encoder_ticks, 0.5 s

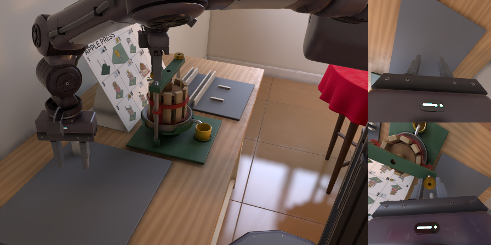R joints 103 -4 -115 75 -68 20 -46, 492 64 259, -1 0 -100, -59 81 0, 29. L joints 96 49 -125 76 -61 11 53, 534 375 164, 0 0 -100, 91 42 0, 42. Torso joints 822. Base. Camera 99 827 663, 31 -78 -55, -92 -40 5
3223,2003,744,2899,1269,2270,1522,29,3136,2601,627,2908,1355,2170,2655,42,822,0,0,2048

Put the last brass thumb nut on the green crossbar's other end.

3221,2003,742,2902,1273,2263,1522,23,3136,2601,627,2907,1355,2171,2655,42,822,0,0,2048
